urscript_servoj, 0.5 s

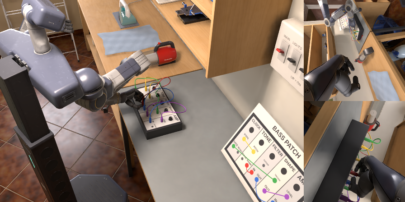R joints -13 83 -142 101 39 -112 83, 420 -121 924, 41 -85 -34, 90 44 0, 8, tips 18 31 106, 18 64 108, 6 43 73, -10 41 64, -22 40 57. L joints -84 -67 124 73 117 -91 -133, 425 518 1111, 82 0 -57, 0 100 -1, 8, tips 18 -30 107, 18 -64 108, 7 -43 74, -10 -40 66, -21 -39 60. Torso joints 627. Base. Camera -356 -1067 2053, 49 56 -67, 73 -68 -3
servoj([-0.2311, 1.4455, -2.4745, 1.7564, 0.6736, -1.9601, 1.4573]) # right
rq_move(234) # right
set_thumb([0.018, 0.031, 0.106]) # right
set_index([0.018, 0.064, 0.108]) # right
set_middle([0.006, 0.043, 0.073]) # right
set_ring([-0.010, 0.041, 0.064]) # right
set_little([-0.022, 0.040, 0.057]) # right
servoj([-1.4606, -1.1644, 2.1623, 1.2796, 2.0379, -1.5930, -2.3164]) # left
rq_move(233) # left
set_thumb([0.018, -0.030, 0.107]) # left
set_index([0.018, -0.064, 0.108]) # left
set_middle([0.007, -0.043, 0.074]) # left
set_ring([-0.010, -0.040, 0.066]) # left
set_little([-0.021, -0.039, 0.060]) # left
set_torso([0.627])
set_base([0.000, 0.000, 0.0000])

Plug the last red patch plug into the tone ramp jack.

servoj([-0.2242, 1.5228, -2.4113, 1.8259, 0.7150, -1.9984, 1.4174]) # right
rq_move(190) # right
set_thumb([0.017, 0.019, 0.107]) # right
set_index([0.017, 0.074, 0.108]) # right
set_middle([0.006, 0.044, 0.074]) # right
set_ring([-0.010, 0.041, 0.065]) # right
set_little([-0.021, 0.040, 0.059]) # right
servoj([-1.4599, -1.1652, 2.1618, 1.2797, 2.0390, -1.5929, -2.3166]) # left
set_index([0.017, -0.064, 0.108]) # left
set_little([-0.021, -0.039, 0.059]) # left
